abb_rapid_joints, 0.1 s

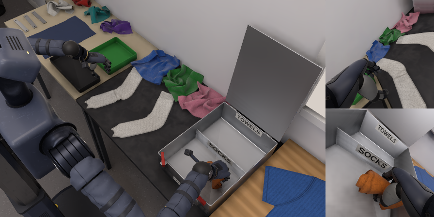R joints 7 63 -22 94 45 -45 29, 512 -458 849, 0 0 -100, 99 -12 0, 22, tips 14 26 125, 21 63 126, 4 63 125, -13 57 122, -27 58 109. L joints 35 70 -49 126 44 -62 45, 468 269 965, 0 0 -100, -98 19 0, 50, tips 15 -14 124, 21 -79 125, 4 -79 125, -12 -80 121, -28 -82 109. Torso joints 762. Base. Camera -26 -738 2062, 41 46 -79, 73 -68 -1
T_ROB_R: MoveAbsJ [7.3,63.2,-22.2,94.2,44.8,-45.4,29.0], vmax, fine, tool0;
T_ROB_R: g_MoveTo 21.6;
T_ROB_R: Set_thumb [14.4,26.0,125.1];
T_ROB_R: Set_index [21.1,62.6,125.5];
T_ROB_R: Set_middle [4.1,62.7,125.2];
T_ROB_R: Set_ring [-13.0,56.8,122.4];
T_ROB_R: Set_little [-27.1,57.7,109.4];
T_ROB_L: MoveAbsJ [35.0,69.7,-48.8,126.4,44.2,-62.5,45.1], vmax, fine, tool0;
T_ROB_L: g_MoveTo 49.9;
T_ROB_L: Set_thumb [15.0,-14.4,124.1];
T_ROB_L: Set_index [20.9,-79.3,125.4];
T_ROB_L: Set_middle [3.8,-79.3,125.1];
T_ROB_L: Set_ring [-12.5,-79.9,121.4];
T_ROB_L: Set_little [-27.7,-81.6,108.9];
Set_torso [761.9];
Set_base [0.0,0.0,0.0];

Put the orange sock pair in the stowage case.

T_ROB_R: MoveAbsJ [7.2,60.9,-23.2,91.4,43.1,-43.4,28.2], vmax, fine, tool0;
T_ROB_R: g_MoveTo 6.7;
T_ROB_R: Set_thumb [15.1,30.4,124.5];
T_ROB_R: Set_index [21.0,59.7,125.1];
T_ROB_R: Set_middle [4.1,61.1,124.3];
T_ROB_R: Set_ring [-12.8,55.4,122.0];
T_ROB_R: Set_little [-27.1,57.6,109.4];
T_ROB_L: g_MoveTo 49.5;
T_ROB_L: Set_thumb [14.7,-14.9,123.9];
T_ROB_L: Set_index [20.9,-79.7,125.2];
T_ROB_L: Set_middle [3.9,-79.3,125.1];
T_ROB_L: Set_ring [-12.3,-79.2,121.3];
T_ROB_L: Set_little [-27.6,-81.6,108.9];
